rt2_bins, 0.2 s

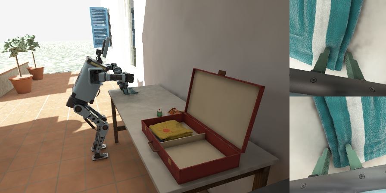R 403 -61 818, 21 0 -98, 98 -2 21, 35. L 410 118 818, 21 -2 -98, -98 3 -21, 36. Base. Camera -73 -2227 1480, 30 90 -31, 94 -33 -3

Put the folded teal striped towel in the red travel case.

0 129 128 128 127 123 128 182 129 128 128 129 122 128 184 128 128 128
